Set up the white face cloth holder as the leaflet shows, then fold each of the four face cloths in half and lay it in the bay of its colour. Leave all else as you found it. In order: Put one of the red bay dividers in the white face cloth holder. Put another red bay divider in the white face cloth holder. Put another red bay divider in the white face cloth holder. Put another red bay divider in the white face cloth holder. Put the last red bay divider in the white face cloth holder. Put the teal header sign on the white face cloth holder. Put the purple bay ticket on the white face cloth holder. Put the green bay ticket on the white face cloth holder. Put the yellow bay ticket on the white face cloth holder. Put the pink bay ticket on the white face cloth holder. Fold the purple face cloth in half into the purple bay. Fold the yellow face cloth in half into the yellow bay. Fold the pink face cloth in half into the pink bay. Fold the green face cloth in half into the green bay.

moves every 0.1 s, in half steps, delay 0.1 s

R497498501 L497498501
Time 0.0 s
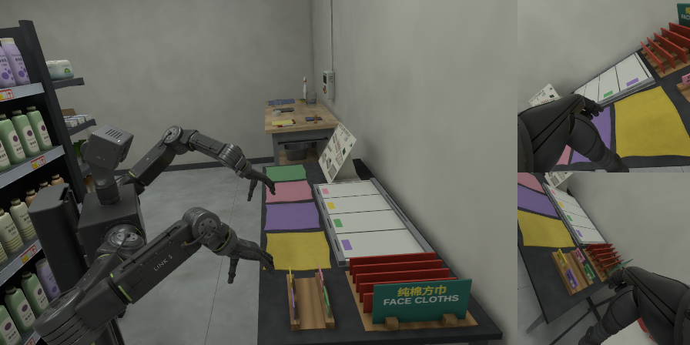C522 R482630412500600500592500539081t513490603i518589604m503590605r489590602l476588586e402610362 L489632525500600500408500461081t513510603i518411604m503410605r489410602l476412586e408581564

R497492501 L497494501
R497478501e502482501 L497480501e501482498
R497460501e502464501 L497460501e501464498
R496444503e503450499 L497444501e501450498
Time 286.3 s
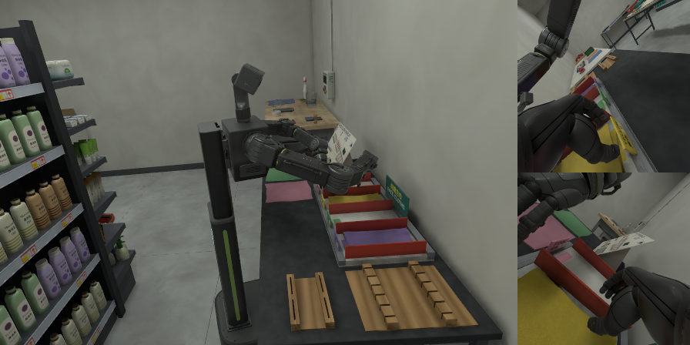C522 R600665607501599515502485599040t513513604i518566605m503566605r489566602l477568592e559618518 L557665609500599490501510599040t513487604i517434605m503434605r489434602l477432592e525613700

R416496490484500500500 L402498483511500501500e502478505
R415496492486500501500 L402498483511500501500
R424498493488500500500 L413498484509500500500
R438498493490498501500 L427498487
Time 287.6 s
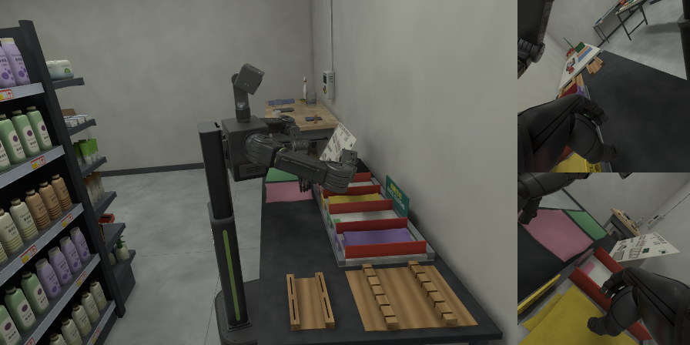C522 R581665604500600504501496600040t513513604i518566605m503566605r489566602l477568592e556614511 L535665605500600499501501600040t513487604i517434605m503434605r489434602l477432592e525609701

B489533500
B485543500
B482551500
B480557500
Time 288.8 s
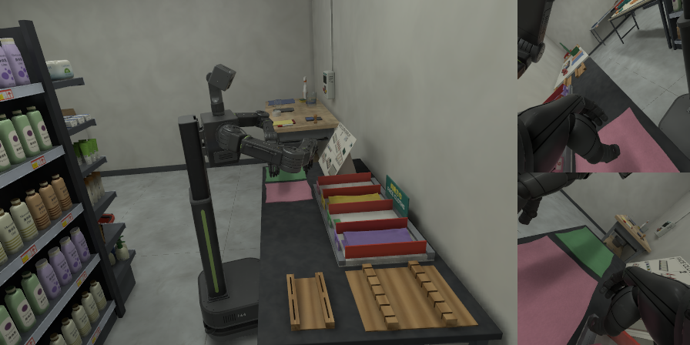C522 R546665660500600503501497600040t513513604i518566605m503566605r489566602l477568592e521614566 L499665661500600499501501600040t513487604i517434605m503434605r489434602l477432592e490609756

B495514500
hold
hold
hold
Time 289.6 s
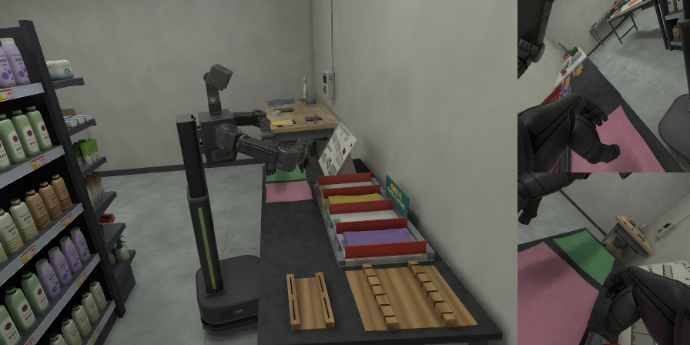C522 R542665666500600504501496600040t513513604i518566605m503566605r489566602l477568592e517614572 L496665666500600499501501600040t513487604i517434605m503434605r489434602l477432592e486609762

hold
R498510499 L498510499
R498520499 L498522499
R501538498 L501538498
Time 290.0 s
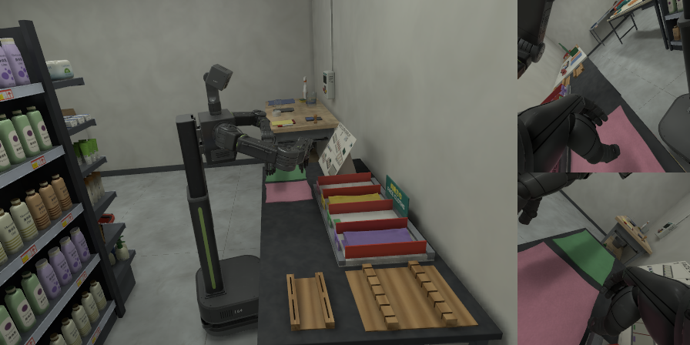C522 R542665666500600504501496600040t513513604i518566605m503566605r489566602l477568592e517614573 L496665666500600499501501600040t513487604i517434605m503434605r489434602l477432592e486609762

R502550496 L502550496
R503558495 L504560497
R503562495 L502562496498500499500
R503564495 L502564496
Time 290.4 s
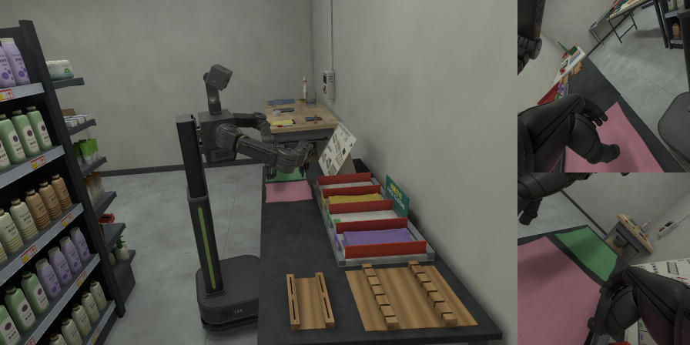C522 R542672665500600504501496600040t513513604i518566605m503566605r489566602l477568592e516617573 L496672666500600499501501600040t513487604i517434605m503434605r489434602l477432592e486613761

R502564496 L502564496
R502564496 L504564497
R503562495498502499500 L504562497
R502554496 L502554496498500499500
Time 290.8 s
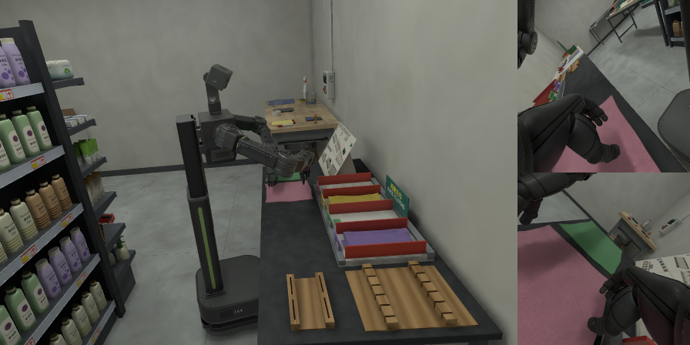C522 R543683665500600504501496600040t513513604i518566605m503566605r489566602l477568592e515622575 L497683665500600498501502600040t513487604i517434605m503434605r489434602l477432592e485620759

R502542496 L502544496
R499532497500500500500 L501532498
R498522499 L498524499
R498516499 L497516501
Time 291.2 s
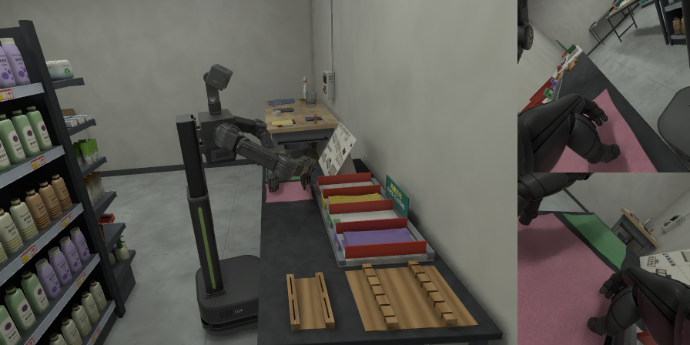C522 R544691664500600503501497600040t513513604i518566605m503566605r489566602l477568592e514625576 L498690665500600497501503600040t513487604i517434605m503434605r489434602l477432592e485624758

R497512501 L497512501
Re504498505
hold
hold
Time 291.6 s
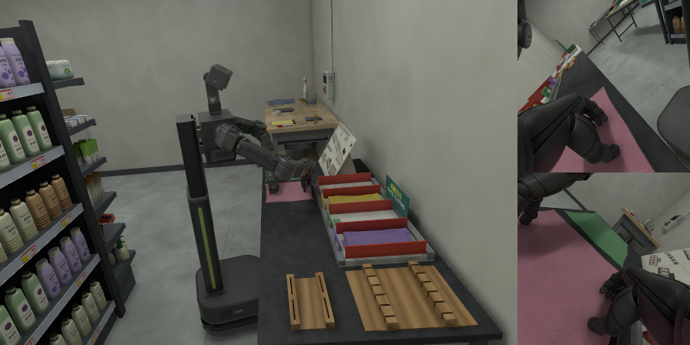C522 R544693664500600503501497600040t512513604i518566605m503566605r489566602l477568592e514626577 L498693665500600497501503600040t513487604i517434605m503434605r489434602l477432592e484625757

hold
hold
Rt501504500i500497500m500497500r500497500l500498500 L497502501t500497500i500503500m500503500r500503500l500501500
R499502502t500506500i500495500m500495500r500495500l500495500 Lt500495500i500505500m500505500r500505500l500503500
Rr500495500 Lr500505500
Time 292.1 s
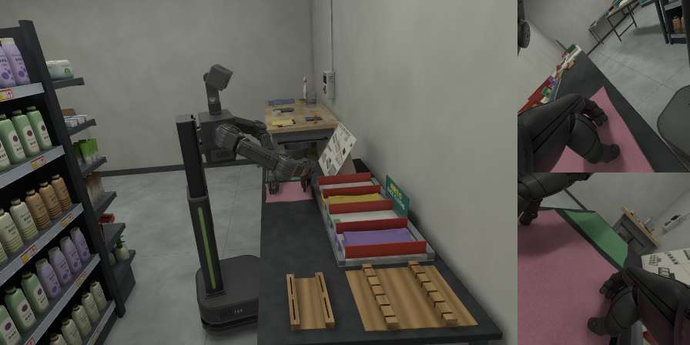C522 R544693664500600503501497600040t512513604i518565605m503565605r489566602l477568592e515626577 L498693665500600497501503600040t513487604i517435605m503434605r489435602l477432592e484625757

Ri500495500m500495500r500494500l500495500 L500502500t500495500i500505500m500505500r500505500l500503500
Rt500501500i500495500m500495500r500494500l500495500 Li500505500m500505500r500505500l500503500
Ri500495500m500495500r500494500l500495500 Lt500495500i500505500m500505500r500505500
Ri500495500m500495500r500494500l500495500 Lt500499500i500506500m500505500r500505500l500503500
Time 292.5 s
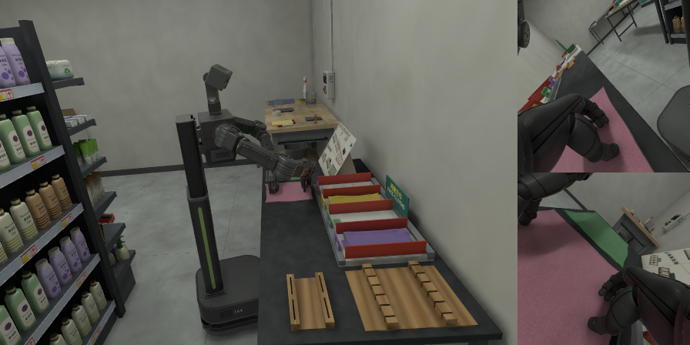C522 R544693664500600503501497600034t512513605i518560605m503559605r489559602l476561592e515626577 L498693665500600498501502600034t513485605i517440605m503439605r489441602l477436592e484625757

Ri500494500m500495500r500494500l500495500 Li500506500m500506500r500505500l500503500
R498502499i500494500m500495500r500494500l500494500 L497504501i500506500m500506500r500505500l500503500
Ri500493500m500495500r500494500l501494500 Li500507500m500506500r500505500l500504500
Ri500493500m500495500r500494500l501494500 Li500508499m500507499r500506500l500505500
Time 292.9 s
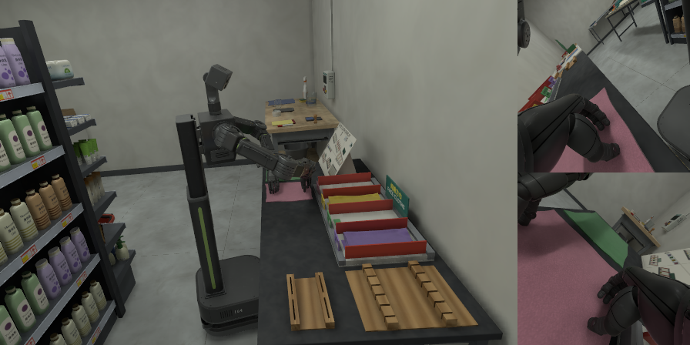C522 R544693664500600503501497600029t512513605i518555606m503554605r489551603l476555592e515626577 L498693665500600497501503600030t513486605i517445606m503444606r489447602l477439592e484625757

R498504499i500492499m500494500r500494500l500494500 Li500509499m500507499r500506500l500505500
Ri500491499m500494500r500494500l500495500 Lt500499500i500509499m500507499r500506500l500506500
Ri500490499m500494500r500494499l500494500 Li500507499m500507499r500506500l500506500
Rm500493499r500494499l500494500 Li500508499m500506499r500506500l500506500
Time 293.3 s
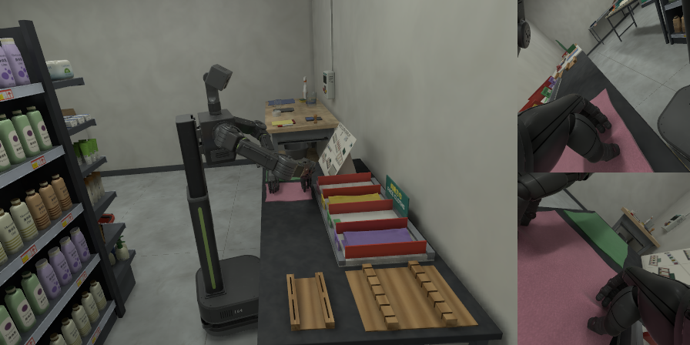C522 R544693664500600503501497600024t512513605i518550606m503548606r489544603l477547592e515626577 L498693665500600497501503600024t513486605i517451606m503449606r489454603l477446592e484626757

Ri500490498m500493499l500494500 Li500508499m500506500r500506500l500506499
Ri500491497m500493499 Li500508498m500506500l500506499
Rt501507500i499497499m500497499 Lm500506499l500506500
Rt502519497i499494497m501496497 L499506502t500488499m500504498l500507500
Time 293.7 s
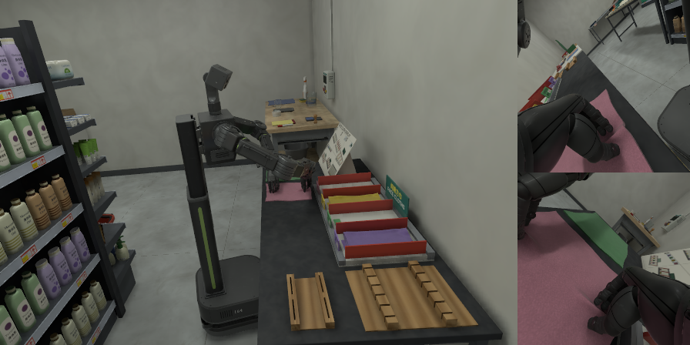C522 R544693664500600503501497600016t512513605i518540605m503543606r489538602l476541592e515626577 L498693665500600497501503600018t513486605i518458605m503453607r489461603l477453592e484626757

Rt503531491i498488494m501492495 Lt502475494i499509496m501508496
Rt504537486i498483491m501489495 Lt503464487i498515492m501511494
R499502502m501492496 Lt504467486i498515492m501512495
Ri498485492m501493497
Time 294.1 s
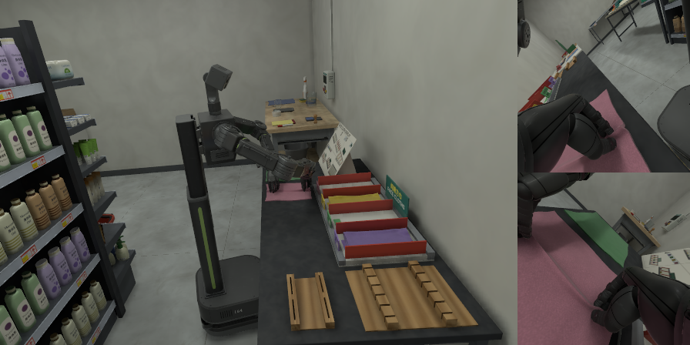C522 R544693664500600503501497600001t513524603i517537603m504538603r489538602l477540592e515626577 L498693664500600497501503600004t513476603i517462604m503456605r489462603l476460592e484626757

Rt504530487m501493497 Lt504469487i497516491m502511495
Rt504531486 Lt504468486m503511495
Rt504532486 L499502502m503511495
R499496502 L499498502t504468486m503512495
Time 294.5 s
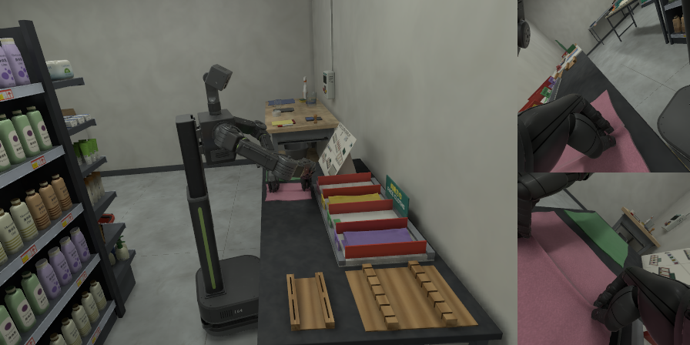C522 R544693664500600503501497600000t513525604i517537604m503536604r489538602l477540592e515626577 L498693664500600497501503600002t513475604i518462604m501459605r489462603l476460592e484626757

R499490502 L498492504t504467485e504488500
R499480502t504532485 L498484504
R499472502 L496474503
R497464501 L497466501
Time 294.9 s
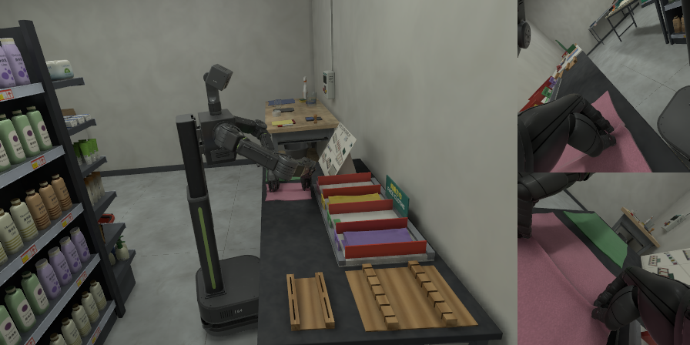C522 R544692664500600503501497600000t513526604i517538604m503536604r489538602l477540592e515625577 L498692665500600497501503600001t513474604i518461605m503460606r489462603l476460592e485624757

R498460499 L496458500
R498456499 L497456501
R498456499 L497458501
R497468501 L498470499
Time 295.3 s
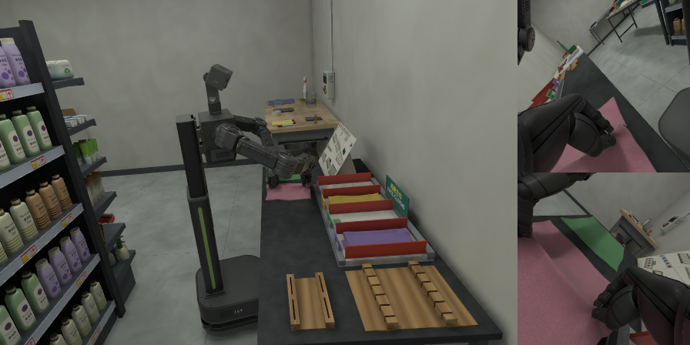C522 R544685664500600503502497600000t513526604i517538604m503536604r489538602l477540592e515623575 L498685665500600497501503600001t514474604i518461605m503461606r489462603l476460592e485621758

R497482501
hold
hold
L497498501
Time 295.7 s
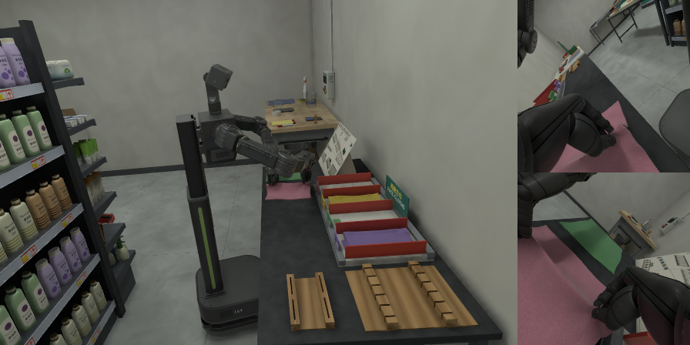C522 R544682664500600503501497600000t513526604i517538604m503536604r489538602l477540592e515621574 L498682665500600497501503600001t514474604i518461605m503461606r489462603l476460592e486619759

hold
hold
hold
R500500500
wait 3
R497488501 L496486500
R497472501 L496472500
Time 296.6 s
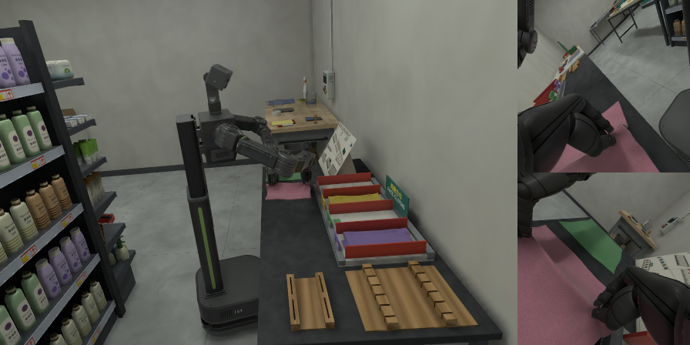C522 R544683664500600503501497600000t513526604i517538604m503536604r489538602l477540592e515621574 L498682665500600497501503600001t514474604i518461605m503461606r489462603l476460592e486619759

R497452501 L497452501
R497436501 L497436501
R497428501 L497426501
R497424501 L497422501
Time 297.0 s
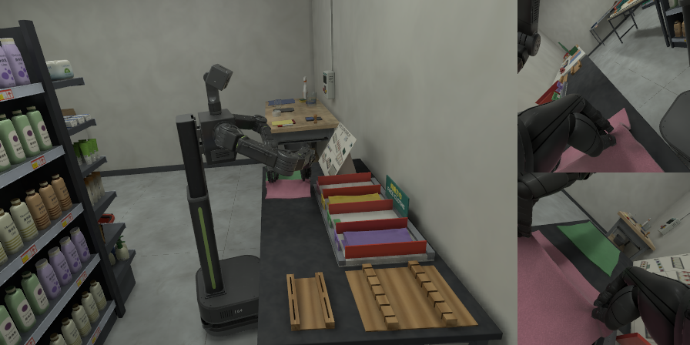C522 R544677664500600503502497600000t513526604i517538604m503536604r489538602l477540592e516619573 L498676665500600497501503600001t514474604i518460605m503461606r489462603l476460592e486616760

R498424499 L498422499
R498422499e507464495 L498422499e509450505
R500422500e510460499 L499420497
R501420498e508462498 L500420496
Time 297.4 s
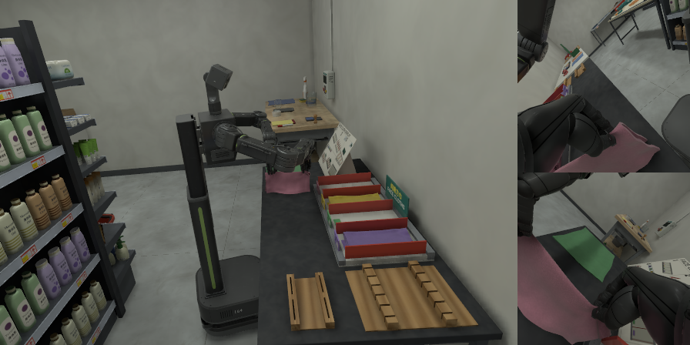C522 R544665664500600503502497600000t513526604i517538604m503536604r489538602l477540592e516614572 L498664665501600497501503600001t514474604i518460605m503461606r489462603l476460592e487609761

R507418495 L507418492
R512418491 L512420486
R519430486 L520434481
R524446481 L526452478
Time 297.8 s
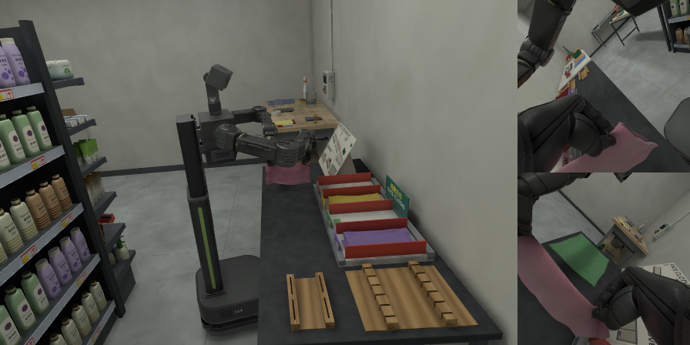C522 R545652663500600503502497600000t513526604i517538604m503536604r489538602l477540592e517608571 L499651664500600498501502600001t514474604i518460605m503461606r489462603l476460592e489601761

R528466479 L531470473
R533478477 L534482471
R538488473 L538488468502500501500
R541490470 L542492466
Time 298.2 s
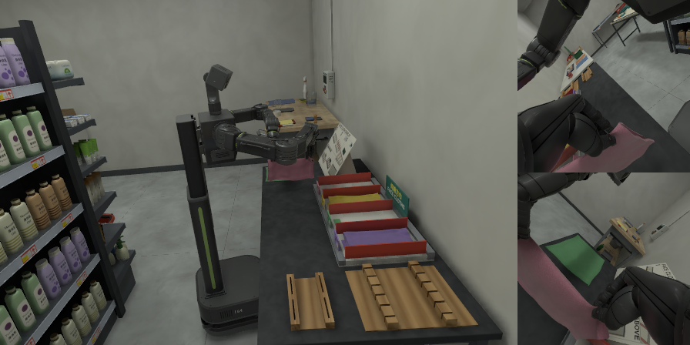C522 R550645660500600503501497600000t513526604i517538604m503536604r489538602l477540592e517605570 L504645660500600498501502600001t514474604i518460605m503461606r489462603l476460592e492598756

R546492466 L546492462
R550494463 L549494456
R556494460 L555496455e527496446
R560494458 L559496450501500498500e528496440
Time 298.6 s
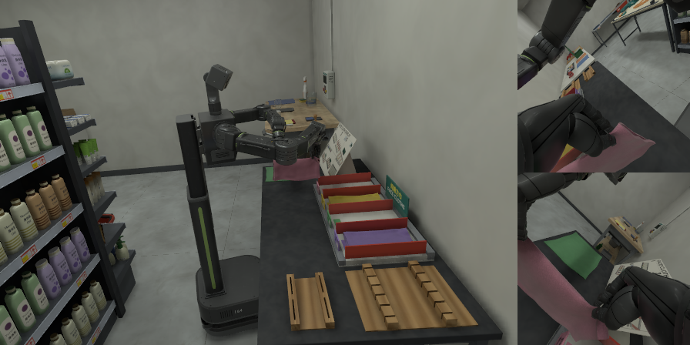C522 R557644655500600503501497600000t513526604i517538604m503536604r489538602l477540592e517605570 L512644654499600499501501600001t514474604i518460605m503461606r489462603l476460592e496598749

R566494454e506496510 L563496448
R570496452e511496517 L568496444
R575496447e512490520 L572494439501500498500
R575498447 L574498440
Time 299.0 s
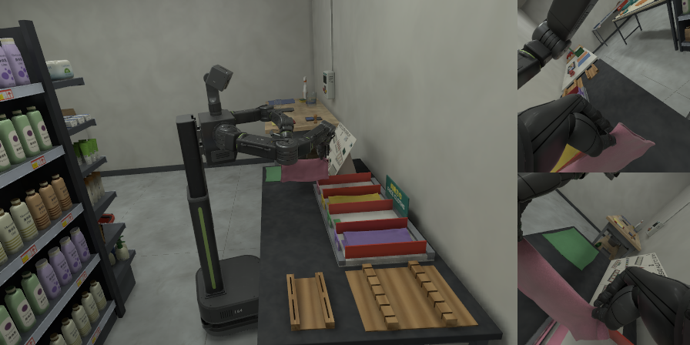C522 R568643647500600503501497600000t513526604i517538604m503536604r489538602l477540592e518605571 L522643645499600499501501600001t514474604i518460605m503461606r489462603l476460592e501597739

R567498453 L567498445
R555498462 L554498456
R534498475 L533498473
hold
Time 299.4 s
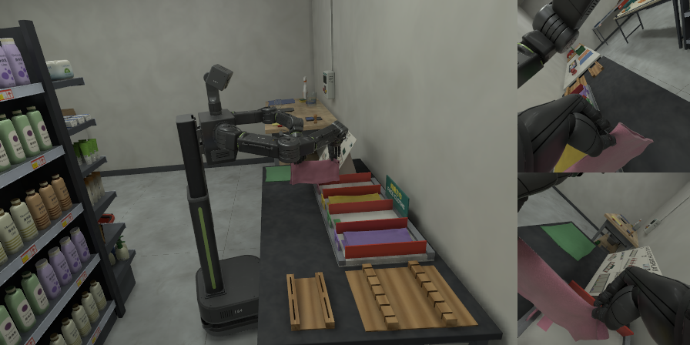C522 R580643639499600504501496600000t513526604i517538604m503536604r489538602l477540592e520605575 L534643636499600500502500600001t514474604i518460605m503461606r489462603l476460592e504599726

hold
hold
L497498501500500500500
hold
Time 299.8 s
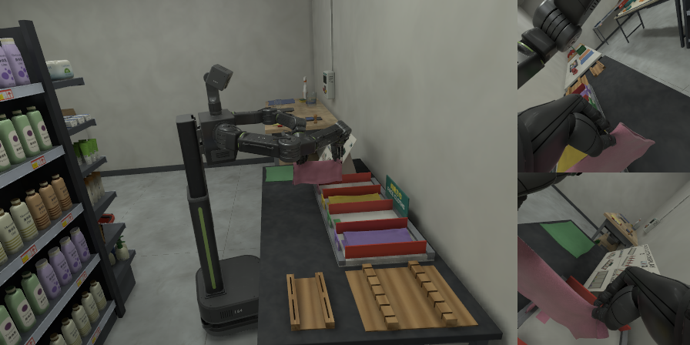C522 R582643638500600503501497600000t513526604i517538604m503536604r489538602l477540592e520604576 L536643634500600500501500600001t514474604i518460605m503461606r489462603l476460592e505599724

hold
hold
hold
hold
